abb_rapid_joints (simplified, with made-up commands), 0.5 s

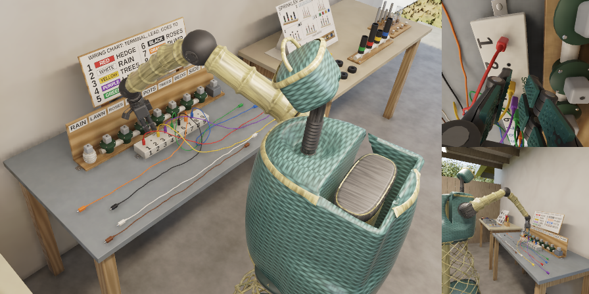R joints 121 -12 -6 77 -3 -55 130, 852 -190 106, -16 -26 -95, 85 -53 0, 22. Torso joints 682. Base. Camera -266 944 1355, 41 -64 -65, -82 -58 5
MoveAbsJ [121.3,-12.4,-5.9,77.4,-2.9,-54.7,130.0], v10, fine, tool0;
g_MoveTo 21.9;
Set_torso [681.5];
Set_base [0.0,0.0,0.0];

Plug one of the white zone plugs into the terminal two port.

MoveAbsJ [132.5,-2.6,2.2,88.8,-9.4,-45.6,106.8], v200, fine, tool0;
